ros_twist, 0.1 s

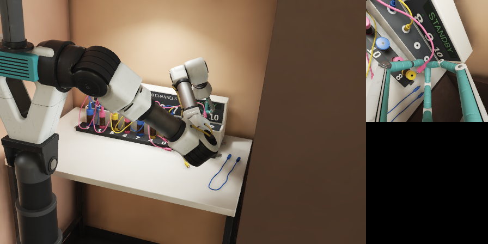R 672 -401 182, 59 -7 -80, 32 -89 32, 4, tips 0 -14 197, 2 3 196, -5 5 197. Base. Camera -886 -646 864, 88 19 -43, 25 -97 8

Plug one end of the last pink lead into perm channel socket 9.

twist: {linear: {x: 0.038, y: 0.058, z: -0.004}, angular: {x: 0.57, y: -1.53, z: -0.31}}
gripper: {position: 0.035}
thumb: {thumb_x: 0.000, thumb_y: 0.000, thumb_z: 0.000}
index: {index_x: 0.000, index_y: 0.000, index_z: 0.000}
middle: {middle_x: 0.000, middle_y: 0.000, middle_z: 0.000}
cmd_vel: {linear: {x: 0.004, y: -0.001}, angular: {z: 0.01}}
